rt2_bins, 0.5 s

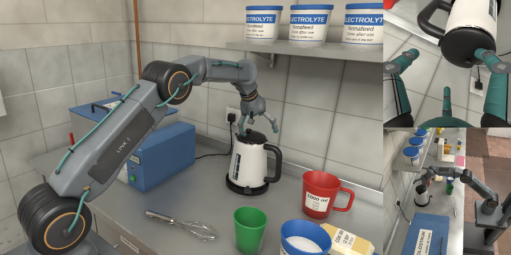R 811 -87 269, 51 -7 -86, 11 99 -1, 118, tips 0 -67 146, 58 33 147, -58 33 147. Camera -118 -526 659, 71 60 -37, 64 -77 0

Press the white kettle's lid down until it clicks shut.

0 127 128 120 128 128 129 41 128 128 128 129 128 128 128 128 128
